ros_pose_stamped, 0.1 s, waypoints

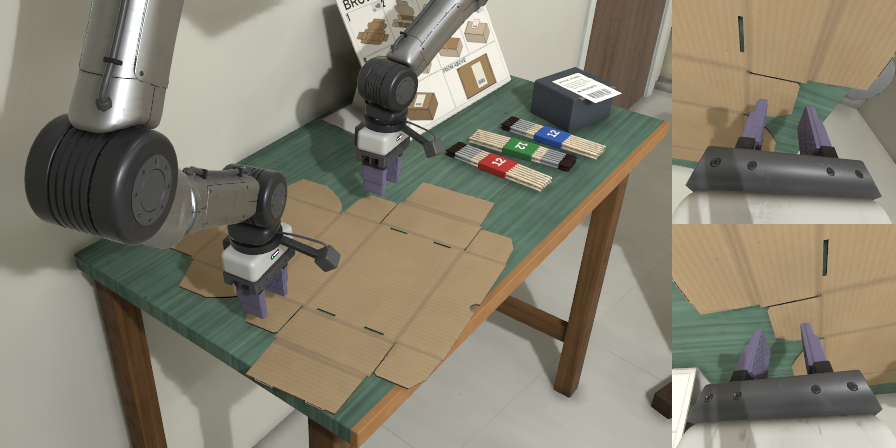R 74 -179 51, 0 7 -100, -3 100 7, 40. L 63 171 51, 0 -6 -100, -3 100 -6, 40. Base. Camera -476 836 770, 44 -69 -58, -85 -53 -1
right_pose: {position: {x: 0.0740, y: -0.1794, z: 0.0511}, orientation: {x: 0.014, y: -0.999, z: -0.033, w: 0.001}}
right_gripper: {position: 0.0403}
left_pose: {position: {x: 0.0632, y: 0.1715, z: 0.0510}, orientation: {x: 0.013, y: -0.999, z: 0.032, w: 0.000}}
left_gripper: {position: 0.0399}
base: {forward: 0.0000, left: 0.0000, turn_left: 0.000}

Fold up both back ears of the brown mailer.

right_pose: {position: {x: 0.0770, y: -0.1844, z: 0.0168}, orientation: {x: 0.012, y: -0.999, z: -0.035, w: -0.003}}
left_pose: {position: {x: 0.0647, y: 0.1736, z: 0.0168}, orientation: {x: 0.009, y: -0.999, z: 0.033, w: 0.000}}
base: {forward: -0.0002, left: 0.0004, turn_left: -0.001}
